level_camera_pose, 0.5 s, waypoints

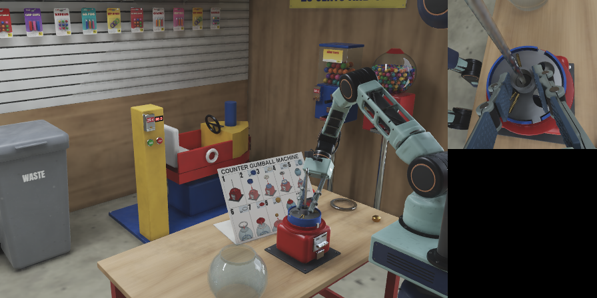R 293 676 1405, -36 75 -56, -84 0 54, 32. Base. Camera 1604, 0 31 95, 100 0 0
R573669601464575444416500554032 B500500500

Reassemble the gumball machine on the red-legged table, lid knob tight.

R573669601464575444416500554057
